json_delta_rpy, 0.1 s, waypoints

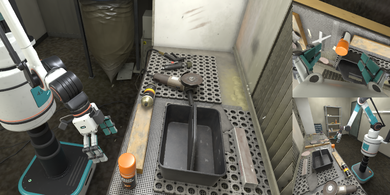R 582 -311 245, 41 -11 -91, -5 99 -14, 120. Camera 793 -729 866, -13 74 -66, 99 17 0

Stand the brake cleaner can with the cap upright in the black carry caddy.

{"arm": {"position": {"x": 10.0, "y": -0.8, "z": -26.3}, "rotation": {"roll": 8.0, "pitch": -3.1, "yaw": -5.3}}}
